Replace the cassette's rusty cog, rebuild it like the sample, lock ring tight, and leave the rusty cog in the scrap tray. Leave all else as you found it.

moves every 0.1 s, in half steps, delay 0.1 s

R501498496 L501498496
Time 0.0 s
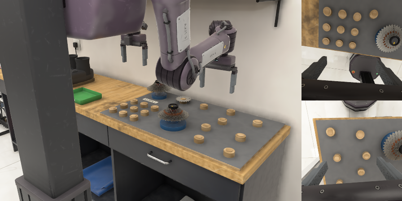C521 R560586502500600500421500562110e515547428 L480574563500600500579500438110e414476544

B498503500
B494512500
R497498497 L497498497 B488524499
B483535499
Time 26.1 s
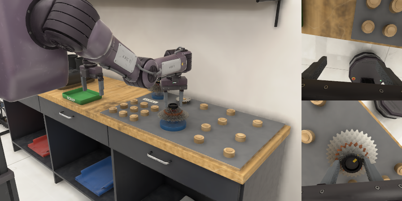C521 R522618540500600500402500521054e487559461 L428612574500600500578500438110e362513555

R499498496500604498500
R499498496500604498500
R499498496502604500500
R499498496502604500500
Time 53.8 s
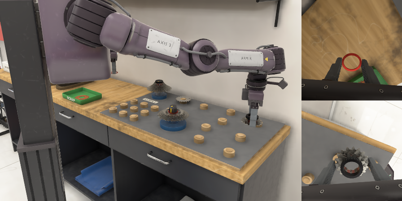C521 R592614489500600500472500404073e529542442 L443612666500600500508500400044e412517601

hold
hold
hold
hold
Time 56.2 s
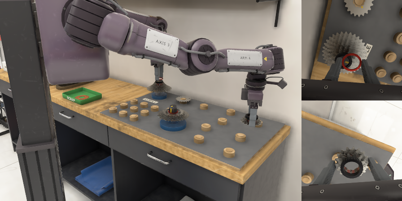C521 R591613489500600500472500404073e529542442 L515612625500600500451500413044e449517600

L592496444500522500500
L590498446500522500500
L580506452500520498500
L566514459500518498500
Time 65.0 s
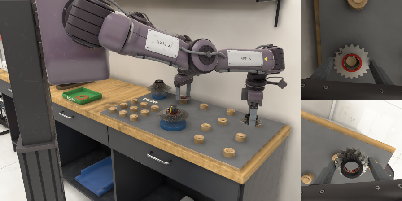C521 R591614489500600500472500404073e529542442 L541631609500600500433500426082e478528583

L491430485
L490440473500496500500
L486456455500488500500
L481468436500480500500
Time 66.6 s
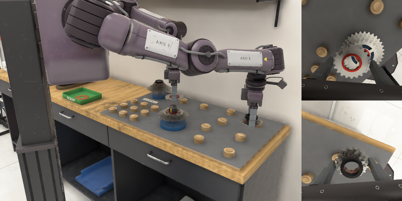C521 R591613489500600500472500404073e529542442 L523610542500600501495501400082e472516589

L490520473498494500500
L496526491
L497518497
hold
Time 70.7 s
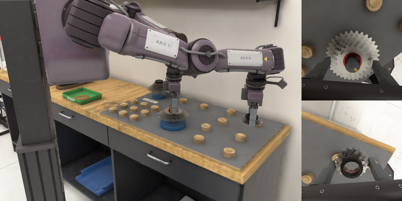C521 R591613489500600500472500404073e529542442 L523617540500600500497500400094e474520588

L498460500
L499474498
hold
hold
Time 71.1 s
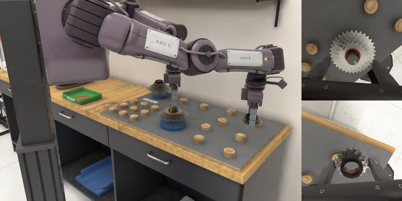C521 R591613489500600500472500404073e529542442 L523612540500600500497500400094e473517588

hold
B498499503
B494498512
B487495526
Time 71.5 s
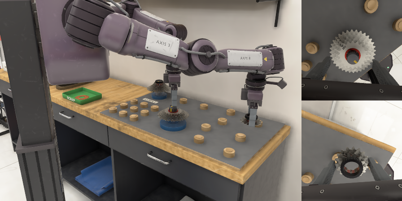C521 R590614490500600500474500404073e528542443 L521612541500600500498500400094e470518588

B479492539
B473489550
B469487559
B466486566
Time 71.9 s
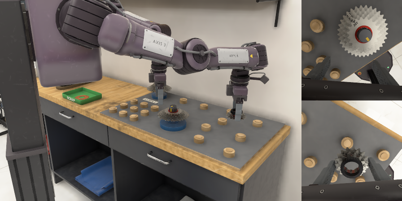C521 R575613506500600500488500401073e522542450 L500612546500600500513500401094e443517585

B464485571
B463484572
B463484571
B465485567
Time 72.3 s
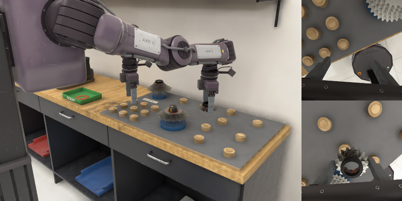C521 R547613528500600500513500401073e510542459 L464612547500600500537500407094e404518573

B468486562
B472489554
B478491543
B485494530
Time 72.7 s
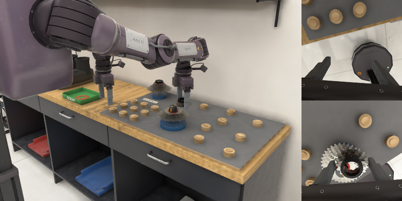C521 R528613536500600500527500404073e500541464 L444612544500600500550500413094e377518558

B491497517
hold
hold
hold
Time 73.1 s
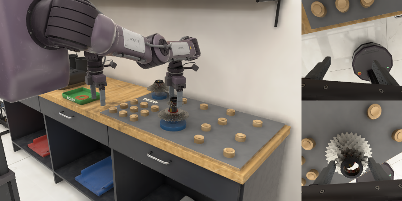C521 R525614538500600500530500405073e499541465 L440612543500600500553500415094e372518555

hold
hold
hold
hold
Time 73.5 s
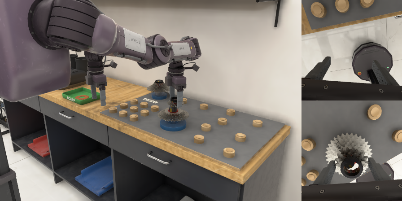C521 R525613538500600500530500405073e499542465 L440612543500600500552500415094e372518555

hold
hold
hold
R492500498
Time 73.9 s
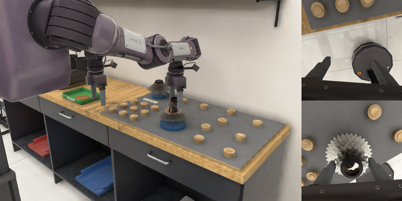C521 R525614538500600500530500405073e499542465 L440612543500600500552500415094e372518555

R487502501500498500500
R485504502
R487502503
hold
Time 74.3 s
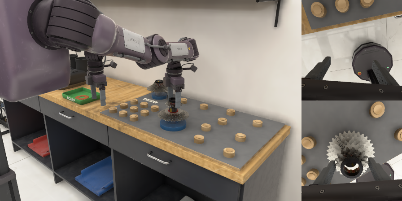C521 R522615539500600500531500405073e497542466 L440612543500600500552500415094e372518555

R497498495
hold
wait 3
R497502495
R497506495
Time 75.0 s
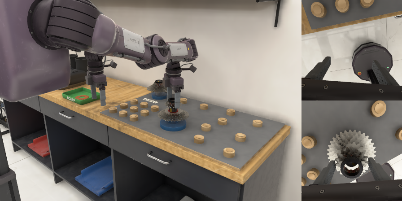C521 R522615539500600500531500405073e497542466 L440612543500600500552500415094e372518555

R497508495500498500500
R497508495
R497508495
R497508495
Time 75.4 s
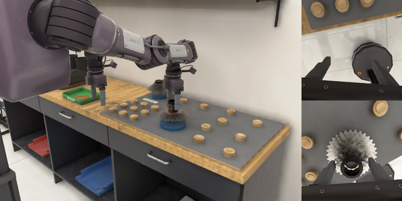C521 R522618540500600500532500405073e497543466 L440612543500600500552500415094e372518555

R497508495
R497506495
R497504495
hold
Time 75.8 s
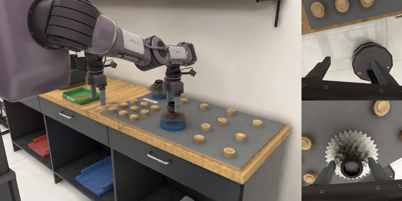C521 R522620540500600500532500405073e497543466 L440612543500600500552500415094e372518555

hold
hold
R497500495
R497504495
R497506495
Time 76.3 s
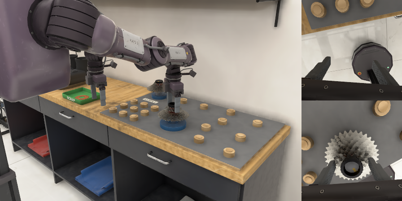C521 R522621540500600500532500405073e496543466 L440612543500600500552500415094e372518555

R497506495500500500512
R497502495
hold
hold
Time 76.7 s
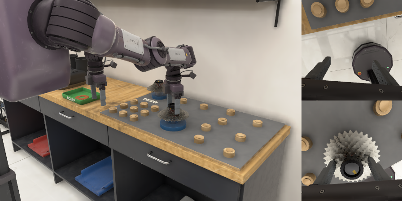C521 R522622540500600500532500405086e496543466 L440612543500600500552500415094e372518555

hold
R498488493
R498478493
R499474494
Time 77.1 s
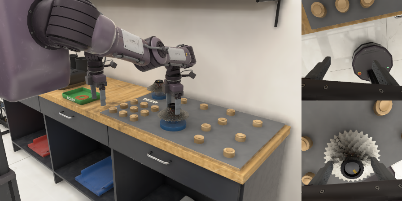C521 R522621540500600500532500405085e496543466 L440612543500600500552500415094e372518555

R499476494
R497486495
hold
hold
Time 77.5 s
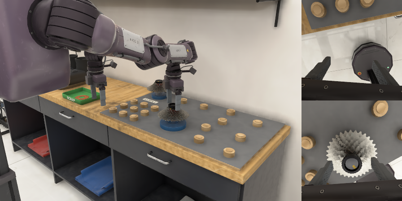C521 R522618540500600500532500405085e497542466 L440612543500600500552500415094e372518555

hold
R498496493500500500460
R498496493500500500460
R499498496502500500460
R499498496502500500460
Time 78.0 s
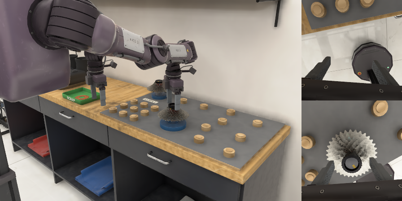C521 R522617540500600500532500405057e497542466 L440612543500600500552500415094e372518555

R498498493500500500468
hold
R497498495
hold
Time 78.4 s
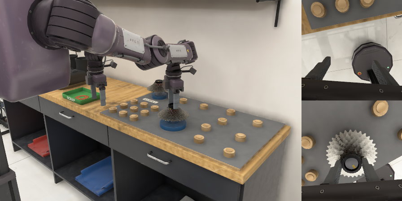C521 R522617540500600500532500405044e497542466 L440612543500600500552500415094e372518555

hold
hold
R497498495500524500500
R497498495500564500500
R497498495500592500500
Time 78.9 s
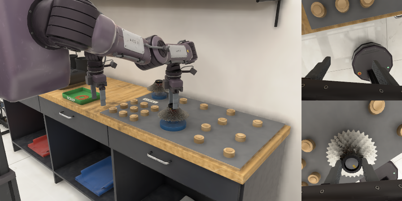C521 R522617540500600500499500400044e497543465 L440612543500600500552500415094e372518555

R497498495500600500500
R497498495500600500500
R497498495500600500500
R497498495500600500500e487526493
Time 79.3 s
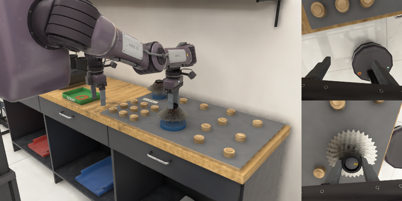C521 R522617540500600500436500423044e495548464 L440612543500600500552500415094e372518555

R497498495500600500500
R497498495500600500500
R497498495500598500500
R497498495500600500500
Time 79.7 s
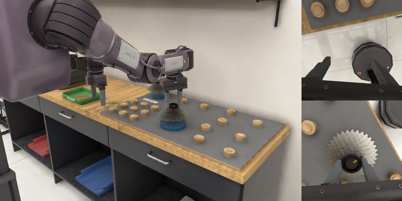C521 R522617539500600500401500489044e491555462 L440612543500600500552500415094e372517555

R497498495500600500500
R497498495500598500500
R499498496500598500500
R499498496500600500500
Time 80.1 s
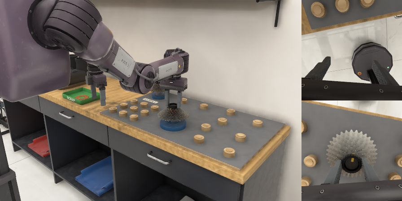C521 R522618539500600500428500569044e486562460 L440612543500600500552500415094e372518555

R499498496500600500500
R499498496500598500500
R499498496500600500500
R499498496500600500500
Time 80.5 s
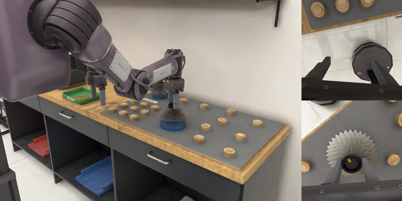C521 R522618540500600500498500600044e482565458 L440612543500600500552500415094e372518555

R499498496500598500500
R499498496500576500510
R499498496500534500500
R499498496500508500500
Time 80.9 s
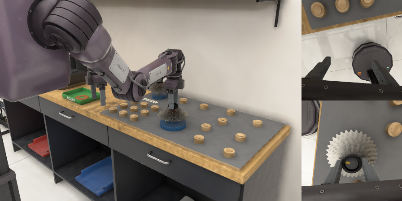C521 R522618540500600500541500591044e481566458 L440612543500600500552500415094e372518555

hold
hold
hold
R500498498500474500500
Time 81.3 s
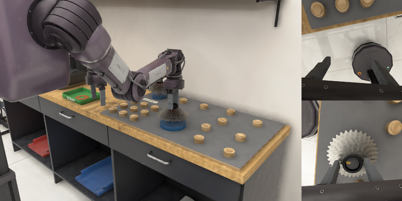C521 R522618539500600500541500591054e481566458 L440612543500600500552500415094e372518555

R500498498500432500500
R501498496500404500500
R499498496502396500500
R499498496502396500500
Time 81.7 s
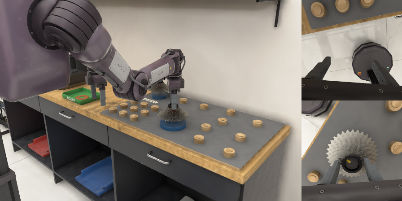C521 R522617539500600500477500597054e482565458 L440612543500600500552500415094e372518555

R499498498500396500500e524474512
R499498498500396500500
R499498498500396500500
R499498496500396500500
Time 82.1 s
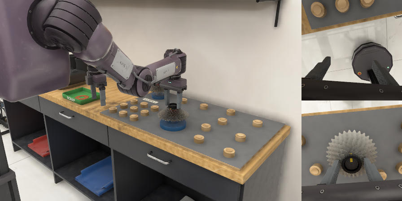C521 R522618540500600500409500541054e486561460 L440612543500600500552500415094e372518555

R499496496500398500500
R499496496500398500500e533454516
R499496496500396500500
R499498496500396502500
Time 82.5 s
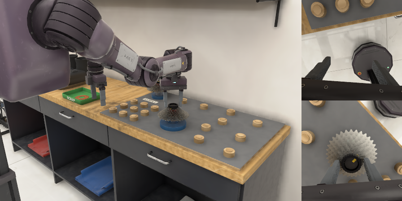C521 R522617540501600500404501472054e492554462 L440612543500600500552500415094e372518555

R497498495500396502500
R499496494500398500500
R499496496500398500500
R497496495500396500500
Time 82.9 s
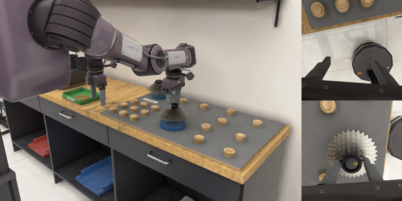C521 R522617540500600500463500407054e496546465 L440612543500600500552500415094e372518555

R497496495502396500500
R499498496502396500500
R499498496500396500500
R497496495500396500500
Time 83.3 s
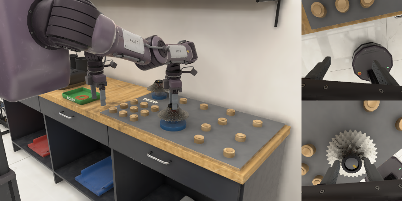C521 R522618539500600500533500405054e497541466 L440612543500600500552500415094e372518555

R497496495500396500500
R497496495500396500500
R497496495502396500500e500498502
R497498495502396500500
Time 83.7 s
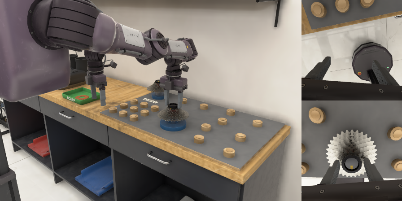C521 R522617540500600500595500468054e497539467 L440612543500600500552500415094e372518555

R498500493500396500500
R499494496502420500500
R497496495502462500500
hold
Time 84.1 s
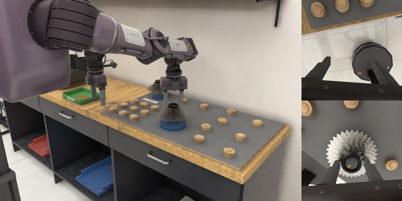C521 R522617540500600500599500515054e497538468 L440612543500600500552500415094e372518555

hold
R498498493500502500479
hold
hold
hold
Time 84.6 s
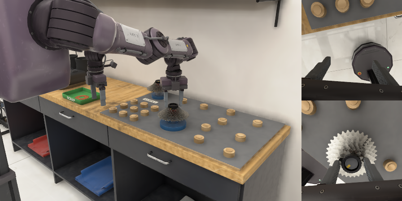C521 R522617540500600500599500514044e497538468 L440612543500600500552500415094e372518555

hold
hold
R498498493500524500500
R498498493500564500500
